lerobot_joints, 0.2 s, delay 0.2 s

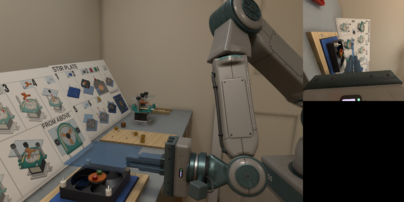R joints 5 46 40 129 41 -100 62, 597 105 104, 93 -36 -1, 0 0 100, 3. Torso joints 405. Base. Camera 609 585 341, -10 -97 -22, -100 10 2
{"j1.pos": 5.4, "j2.pos": 45.6, "j3.pos": 40.4, "j4.pos": 129.4, "j5.pos": 41.0, "j6.pos": -99.9, "j7.pos": 61.7, "grip.pos": 3, "t1.pos": 405.1, "forward.pos": 0.0, "left.pos": 0.0, "turn_left.pos": 0.0}

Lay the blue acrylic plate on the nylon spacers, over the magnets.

{"j1.pos": 5.4, "j2.pos": 46.6, "j3.pos": 39.6, "j4.pos": 128.4, "j5.pos": 40.0, "j6.pos": -99.3, "j7.pos": 61.6, "grip.pos": 0, "t1.pos": 405.2, "forward.pos": 0.0, "left.pos": 0.0, "turn_left.pos": 0.0}
